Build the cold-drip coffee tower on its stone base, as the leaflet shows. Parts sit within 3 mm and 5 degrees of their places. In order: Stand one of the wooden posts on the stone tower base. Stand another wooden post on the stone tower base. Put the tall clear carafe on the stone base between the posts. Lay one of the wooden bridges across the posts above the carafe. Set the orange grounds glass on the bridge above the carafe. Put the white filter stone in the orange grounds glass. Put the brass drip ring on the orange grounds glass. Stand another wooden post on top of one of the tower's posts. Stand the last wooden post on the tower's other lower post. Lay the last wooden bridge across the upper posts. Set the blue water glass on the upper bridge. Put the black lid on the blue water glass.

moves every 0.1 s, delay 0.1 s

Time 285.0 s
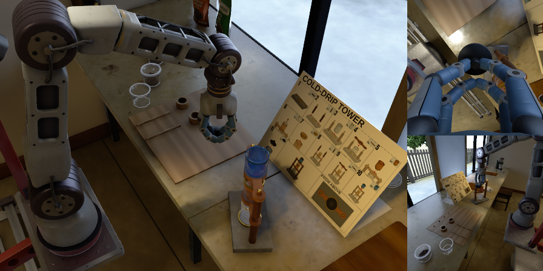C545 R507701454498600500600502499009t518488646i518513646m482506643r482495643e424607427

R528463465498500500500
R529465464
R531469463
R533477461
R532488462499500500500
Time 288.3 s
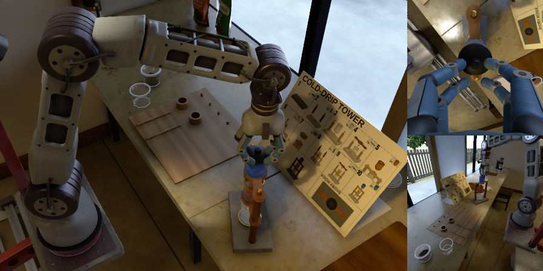C545 R529690425500600498600500499028t518479646i518523646m482518646r482482646e437610422

R499483500t500492500i500506500m500510501r500490501
R491473499t500490500i500509500m500512500r500488500
R482469499t500489500i500511500m500512500r500488500
R469475498t500489500i500512500m500512500r500488500
R458485497t500489500i500512500m500512500r500488500
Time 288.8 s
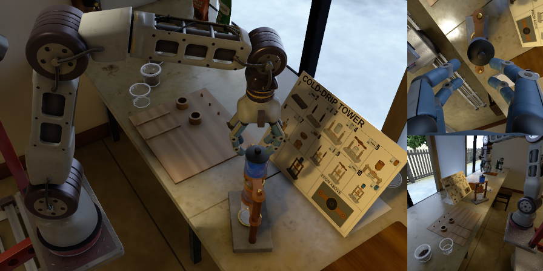C545 R524679425500600498600500499050t518467647i518533646m482532647r482468647e433609422

R454491497t500489500i500512500m500512500r500488500
R456493497t500488500i500512500m500512500r500488500
R465496498t500488500i500512500m500513500r500488500
R475497499t500488500i500512500m500513500r500488500
R488499500t500489500i500512500m500512500r500488500
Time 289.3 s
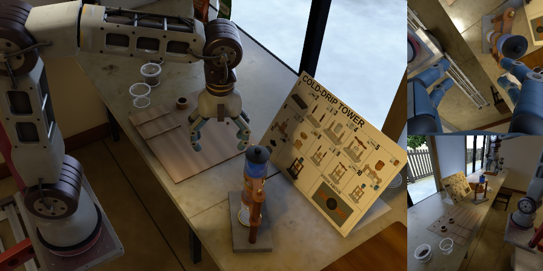C545 R504676424501600498600499499085t518449647i518550647m482550647r482450647e411605420

R496499500t500489500i500512500m500512500r500488500
Rt500489500i500512500m500512500r500488500
Rt500489500i500512500m500512500r500488500
R500500500t500490500i500511500m500511500r500488500
Rt500493500
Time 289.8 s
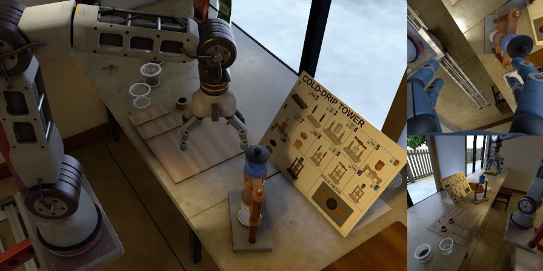C545 R502675424500600498600500499121t518432647i518569647m482569647r482431647e409605420

Ri500503500m500503500
hold
hold
hold
hold
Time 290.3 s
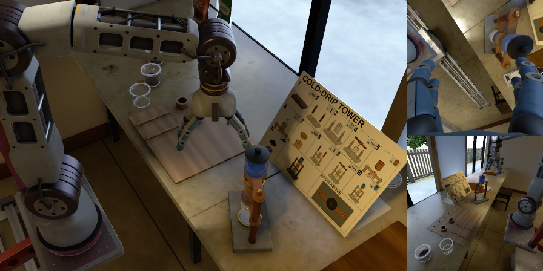C545 R502675424500600498600500499126t518426647i518574647m482574647r482425647e409605420

hold
hold
hold
hold
hold
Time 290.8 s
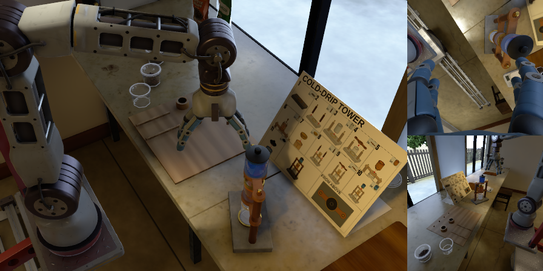C545 R502675424500600498600500499126t518426647i518574647m482574647r482425647e409605420

done
